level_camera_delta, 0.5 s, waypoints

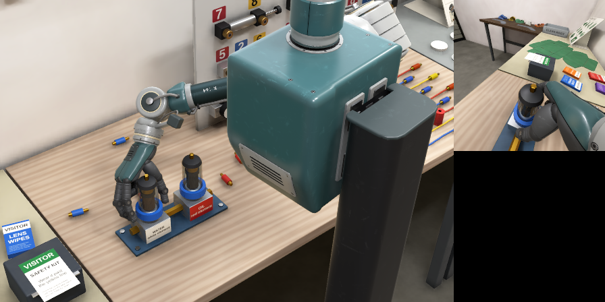R -165 1059 1111, 29 89 -35, -77 0 -64, 71, tips 15 4 125, 23 90 126, 7 90 126, -10 40 66, -21 39 60. Base. Camera 1136, 0 63 78, 100 -1 0

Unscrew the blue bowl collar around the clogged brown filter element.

R501500500500499500501t499500500i500500500m500500500r500501499l499500499
